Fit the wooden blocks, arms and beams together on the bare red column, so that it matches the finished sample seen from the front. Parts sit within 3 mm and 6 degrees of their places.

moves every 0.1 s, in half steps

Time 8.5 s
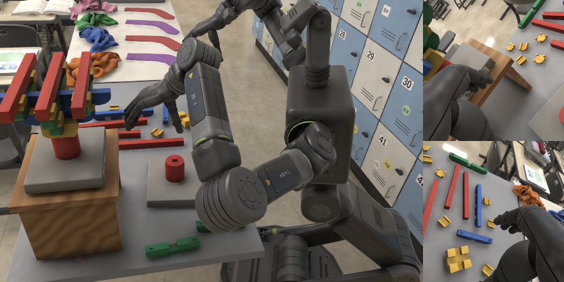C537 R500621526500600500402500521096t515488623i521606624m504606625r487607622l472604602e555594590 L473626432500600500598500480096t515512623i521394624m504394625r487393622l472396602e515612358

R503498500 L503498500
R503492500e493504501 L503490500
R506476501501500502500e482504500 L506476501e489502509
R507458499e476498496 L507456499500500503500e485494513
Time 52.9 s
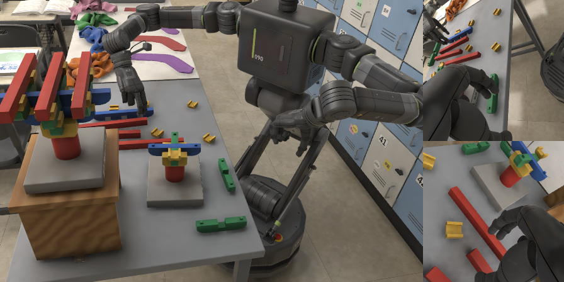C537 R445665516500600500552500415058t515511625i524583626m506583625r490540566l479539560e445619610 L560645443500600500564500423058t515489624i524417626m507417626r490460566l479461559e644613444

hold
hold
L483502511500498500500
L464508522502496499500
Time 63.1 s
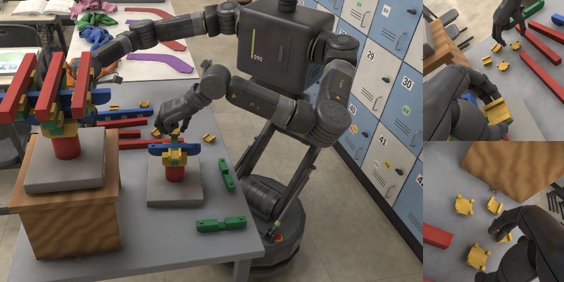C537 R411680490500600500500500400058t515511625i524583626m506583625r490540566l479539560e444626583 L481651465497597523600502506029t515477624i523432626m506432625r490457556l478458551e581626442

R503540500t500510500i499489500m500489500e504512492 L503500500t500501500i500501500m500501500
R504550499t500511500i500488500m500488500 L503502500i500499500m500499500
R503540500t500511500i500488500m500488500 Lt500501500i500498500m500498500
R503522500t500509500i500494500m500495500 Lt500501500i500497500m500497500
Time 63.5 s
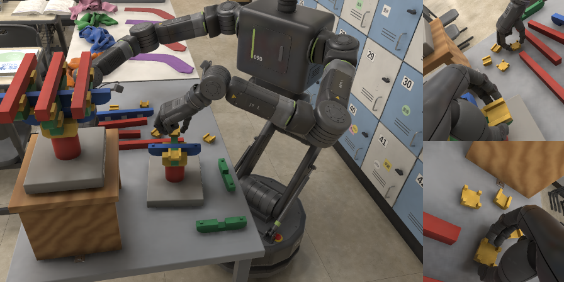C537 R411689490500600500499500400032t515522625i524570626m506569626r490540566l479539560e444629582 L481652465497597523600502506033t515479624i523431626m506431625r490457556l478458551e581626442

Rt500504500i500495500m500495500 L503494500t500502500i500497500m500497500
R503498500500500500500t500503499i500497499m500498499 L503480500t500508500i500490500m500491500r500501504l500501503
Rt500508497i499495498m500495498r500500498l500500498 L504464499498500501500t500507500
Rt501514496i499493498m500494497r500500497l501500497 L506446498494510499500t500504500i500494500r500502507l501502506e492462496
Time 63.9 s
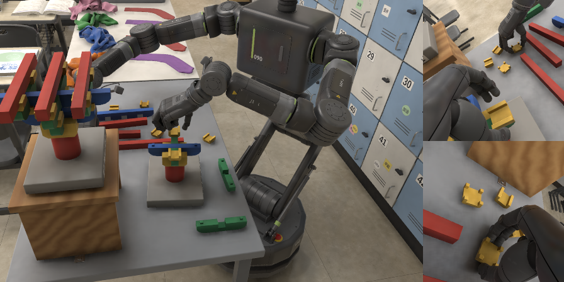C537 R411689490500600500499500400030t515523624i524568625m506568625r490540565l478539559e445630582 L481648465497597522600502506049t515485624i524421626m506422625r490458559l478459553e581624441

Rt501515496 L512438493489520499500l500501503
Ri499493499m500494498r500500497l501501497 L519440479484530500500m500499500r499500504
R503494500r500500497 L532454466483534501500r500500502l500500502
R504476499i499492498l500500498 L540478454481536502500r500500502
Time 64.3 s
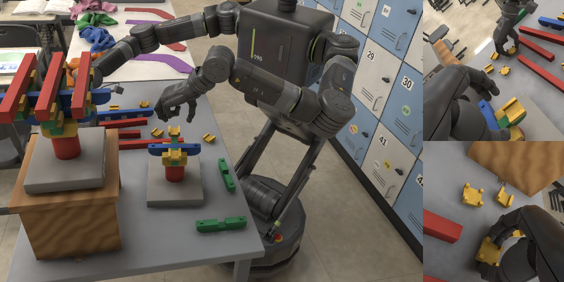C537 R411689490500600500499500400029t515524624i523568626m507568625r490540561l479540555e445630582 L485638460500599512599502486049t515485624i524421626m506421625r490459564l478460557e581617440

R504454499r500500497l500500498 L545500447483536504500
R510430497 L546520449483536504500r500500502l500500502
R521416493m499493498r500501497l500501498 L544528450481536505500
R543406483500498500500 L543532451482536507500l501500501
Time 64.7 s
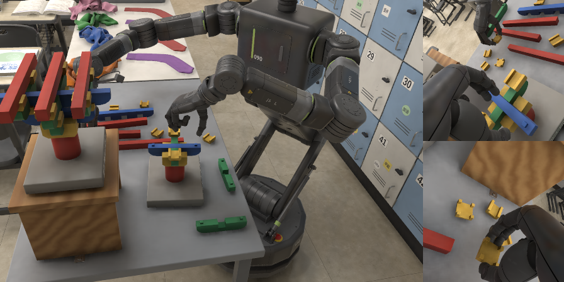C537 R413676489500600500499500400029t515524624i524568625m506568625r490541558l479541553e444625583 L493642450498600500593501463049t515485624i524421626m506421625r490459566l478460559e587619439

R565406475l500501498 L543534451482536507500
R587420464500496500500r499501498l500501498e495462491 L544534450484536508500r500501500l501501501
R601434458 L546534452484538508500
R608448455502496499500 L544532450485536510500
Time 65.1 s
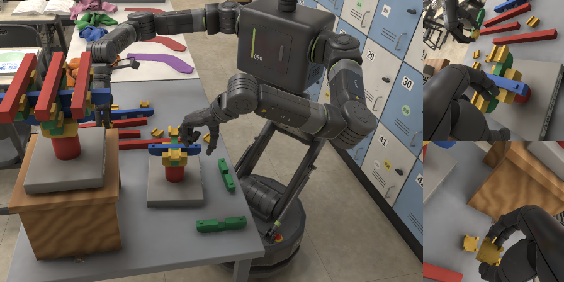C537 R429662482500600500501500400029t515524624i524568625m506568625r490542556l478542551e443618583 L501649440492599490581501441049t515485624i524421626m506421625r490460566l479461560e594623438

R612452454t502514497r500502499 L543534451486536511500
R611454452500496500500 L543534451485536513500
R611454455e504476455 L544534450485536513500
R611454455500496500500e508474450 L544532450487536513500e531514500
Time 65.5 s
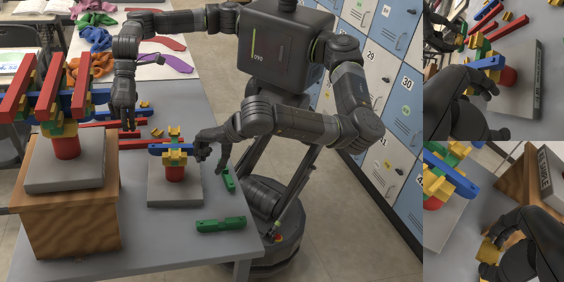C537 R450653473500600500503500400029t516523624i524568625m506568625r490543556l478542551e443615576 L508656430480597484565501424049t515485624i524421626m506421625r490460566l479461560e601627438

R611454455e511474441 L544532450489536515500e528512500
R612454454e518476433 L544532450490536516500
R611454455499498498500e521474431 L544536450490536516500
R611452455499496498500 L543538451490536516500
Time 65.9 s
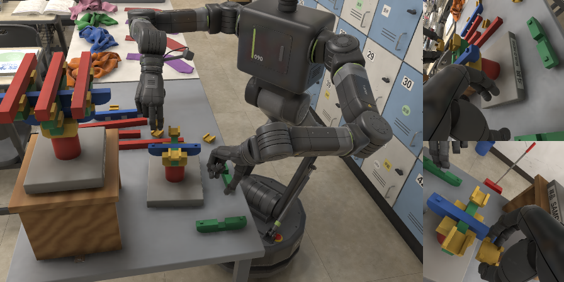C537 R472645464500600500505500400029t516523624i524568625m506568625r490543556l478542551e446609564 L516662420466593484545501411049t515485624i524421626m506421625r490460566l479461560e607630438

R609458456500496500500 L540542454490536516500
R609466456 L535548458493536516500
R605482457500498500500 L530552465493536516500
R584512467 L521552475496528514500
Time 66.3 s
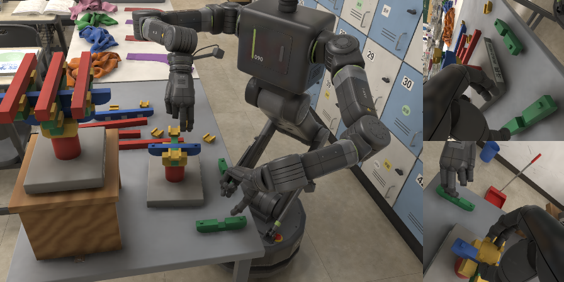C537 R492640455500600500507500400029t516523624i524568625m506568625r490543556l478542551e452605549 L522672413453588490522501403049t515485624i524421626m506421625r490460566l479461560e607634439

R557540478500498500500e522512464 L513546487496516508500
R528552493 L505530496
R513544500497498500500 L500510503497502500500
R503526503t500514497m500494498 L500498503
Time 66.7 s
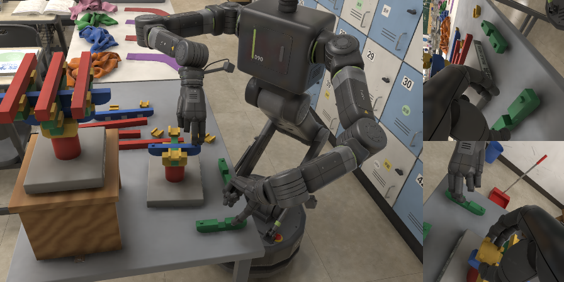C537 R498649453500600500508500400029t516523624i524568625m506568625r490543556l478542551e455608545 L523677411451587491518500402049t515485624i524421626m506421625r490460566l479461560e606636440

hold
L501498502500500500500
hold
hold
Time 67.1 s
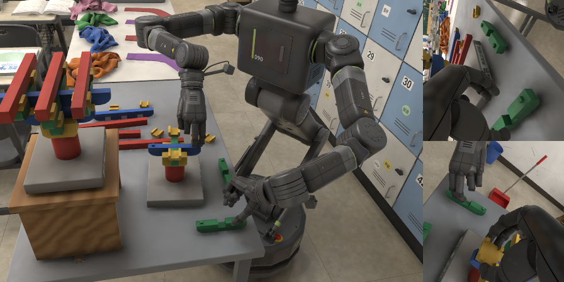C537 R498649453500600500508500400029t515523624i524568625m506568625r490543556l478542551e455609545 L523677411451587491518500402049t515485624i524421626m506421625r490460566l479461560e606636440

hold
R498498504 L498496504
R495498507 L497496505
L498496507
hold
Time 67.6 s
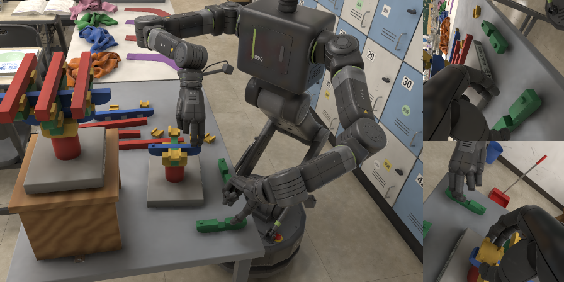C537 R497650453500600500508500400029t515523624i524568625m506568625r490543556l478542551e455609545 L523677412451587491518500402049t515485624i524421626m506421625r490460566l479461560e606636440

hold
hold
R500502503499500498500
R500506503497498497500 Lt501495500i500503500m500503500r500500499l500500499
R500508503 Lt500498500m500502500r500499500
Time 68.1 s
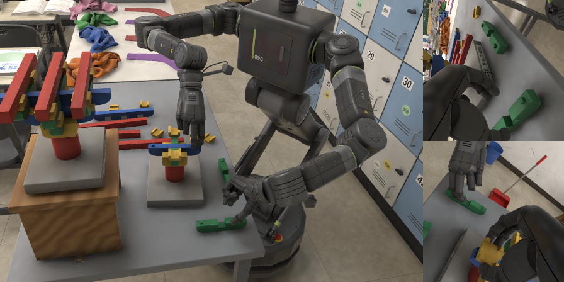C537 R497650453501600499508499400029t515523624i524568625m506568625r490543556l478542551e455610546 L523677412451587491518500402048t515485624i524421626m506421625r490460566l479461560e606636440

R500506503 Lt500496500m500502500
R500506503 L500496503t500491499i500505499m500505499r500499498l500499498
R500506503 Lt500499500i500501500m500501500r499500500l500500501
R500504503 Lt500502500l500500501
